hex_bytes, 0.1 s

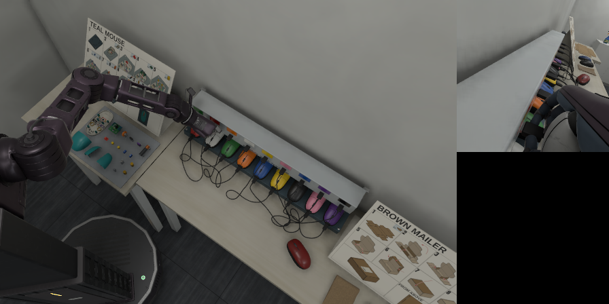R -32 1160 655, 26 91 31, 81 -3 -59, 3, tips 12 27 90, 15 50 92, 5 36 54, -8 34 49, -16 29 49. Base. Camera 1293, 2 90 43, 100 -2 0

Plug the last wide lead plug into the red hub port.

800800800800800800FFF800800800800800800800800800800800800800800800800800800
